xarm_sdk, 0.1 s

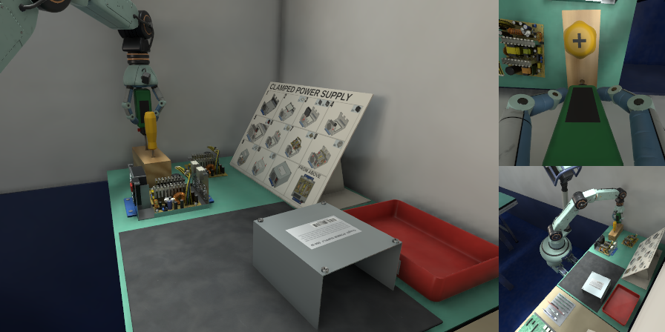R 351 464 163, 1 -3 -100, -90 44 -2, 40, tips 0 -28 145, 26 16 146, -22 12 144. Base. Camera 247 -522 330, 39 87 -31, 91 -41 1
arm.set_servo_cartesian([350.7, 464.4, 162.8, -178.9, -1.5, -116.4])
arm.set_gripper_position(238)
arm.move_thumb(0.0, -28.5, 145.5)
arm.move_index(25.8, 15.7, 145.8)
arm.move_middle(-21.7, 12.5, 144.4)
base.move(0.0, 0.0, 0.0)

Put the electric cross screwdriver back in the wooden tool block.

arm.set_servo_cartesian([351.2, 464.4, 144.4, -178.9, -1.5, -116.4])
arm.set_gripper_position(150)
arm.move_thumb(0.0, 0.8, 131.3)
arm.move_index(-9.9, -6.8, 122.4)
arm.move_middle(10.9, -6.1, 122.6)
base.move(0.1, 0.2, 0.0)
